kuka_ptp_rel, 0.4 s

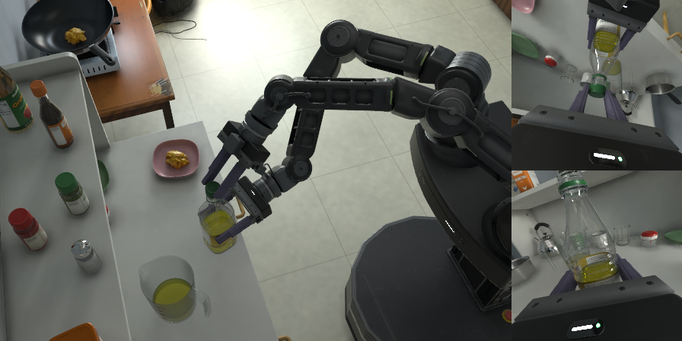R joints 47 72 42 104 -30 -43 130, 716 -139 855, 95 28 -17, 28 -96 0, 72. L joints -65 85 -71 47 18 56 56, 697 -144 1018, 68 24 -69, -34 94 0, 35. Torso joints 548. Camera 801 536 2048, -16 -55 -82, -95 31 -1

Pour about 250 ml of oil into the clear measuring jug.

R: PTP_REL {A1 -0.03, A2 0.05, A3 0.00, A4 -0.12, A5 -0.01, A6 0.08, A7 0.02}
R: GRIP(67.0)
L: PTP_REL {A1 -0.24, A2 0.71, A3 0.33, A4 1.04, A5 0.05, A6 -1.22, A7 0.48}
L: GRIP(0.0)
